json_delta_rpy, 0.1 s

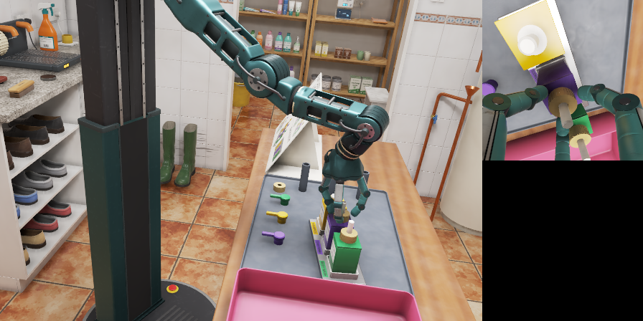R 595 56 127, 17 -5 -98, 94 -28 18, 45, tips 0 -31 153, 27 15 152, -27 15 153. Base. Camera 885 -862 692, -49 76 -44, 82 57 7

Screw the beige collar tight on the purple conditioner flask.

{"arm": {"position": {"x": 0.6, "y": 0.0, "z": -0.1}, "rotation": {"roll": 0.0, "pitch": 0.0, "yaw": -2.4}, "grip": 0.26, "thumb": {"thumb_x": 0.0, "thumb_y": 4.5, "thumb_z": 0.0}, "index": {"index_x": -3.6, "index_y": -2.0, "index_z": 0.0}, "middle": {"middle_x": 4.1, "middle_y": -2.0, "middle_z": 0.0}}}
